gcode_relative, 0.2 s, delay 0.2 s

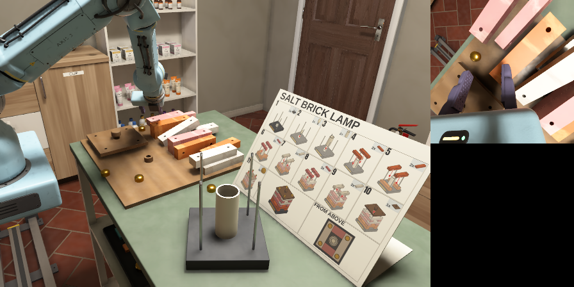R 570 165 109, 33 48 -81, 82 -57 0, 49. Base. Camera 119 -842 544, 51 73 -46, 83 -56 2

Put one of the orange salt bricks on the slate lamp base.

G91 G1 X0.5 Y-3.1 Z-1.3 A1.4 B-1.6 C-7.6 S48.6
